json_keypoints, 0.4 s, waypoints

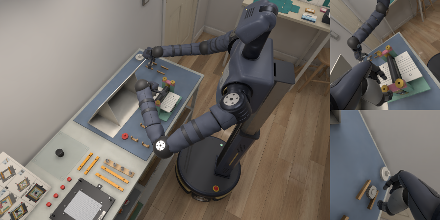R 600 -363 62, -13 -48 -87, 97 -24 -1, 17, tips 15 24 124, 15 70 125, 6 43 74, -10 41 66, -22 40 59. L 463 42 176, 0 0 -100, 9 100 0, 19, tips 15 -23 124, 15 -70 126, 6 -44 74, -10 -40 66, -21 -39 59. Base. Camera 234 812 1194, 12 -56 -82, -97 -25 4
{"right": {"points": [615.7, -305.0, 166.0, 582.0, -358.4, 62.3, 618.2, -367.6, 62.0], "thumb": [14.7, 24.1, 124.5], "index": [15.4, 69.6, 125.4], "middle": [6.1, 43.3, 74.4], "ring": [-9.7, 40.6, 65.6], "little": [-21.6, 39.6, 59.2]}, "left": {"points": [462.3, 42.8, 295.6, 464.4, 61.6, 175.5, 460.8, 23.2, 175.7], "thumb": [15.5, -23.2, 124.1], "index": [15.0, -69.8, 125.5], "middle": [6.5, -43.6, 74.4], "ring": [-9.8, -39.9, 66.0], "little": [-21.1, -39.0, 59.5]}, "base": [0.0, 0.0, 0.000]}

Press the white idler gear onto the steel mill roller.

{"right": {"points": [615.0, -304.4, 154.6, 582.1, -358.6, 51.0, 618.7, -367.6, 51.0], "thumb": [14.2, 23.8, 124.6], "index": [15.9, 69.3, 125.4], "middle": [5.7, 43.5, 73.8], "ring": [-9.8, 40.6, 65.3], "little": [-21.3, 39.5, 58.6]}, "left": {"points": [461.6, 42.9, 295.9, 463.8, 61.3, 175.8, 460.2, 23.4, 176.0], "thumb": [15.4, -23.3, 124.1], "index": [14.8, -69.4, 125.5], "middle": [6.4, -43.1, 74.0], "ring": [-9.9, -39.8, 65.9], "little": [-20.8, -39.0, 59.5]}}
